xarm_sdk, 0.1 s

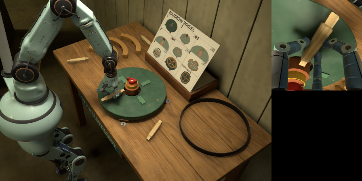R 335 -152 82, 0 1 -100, 1 100 1, 27, tips 0 -24 147, 16 12 145, -16 12 145. Base. Camera -123 -1095 1207, 37 58 -73, 84 -54 0
arm.set_servo_cartesian([335.2, -151.9, 82.3, 179.7, -0.2, 179.4])
arm.set_gripper_position(159)
arm.move_thumb(0.0, -24.3, 147.1)
arm.move_index(15.7, 11.9, 145.0)
arm.move_middle(-15.9, 11.9, 145.3)
base.move(0.0, 0.0, 0.0)

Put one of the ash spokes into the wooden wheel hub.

arm.set_servo_cartesian([337.0, -151.1, 80.4, 179.8, -0.1, 179.3])
arm.set_gripper_position(68)
arm.move_thumb(0.0, -18.3, 145.1)
arm.move_index(14.0, 8.6, 144.1)
arm.move_middle(-14.8, 8.6, 144.3)
base.move(0.1, 0.0, 0.0)
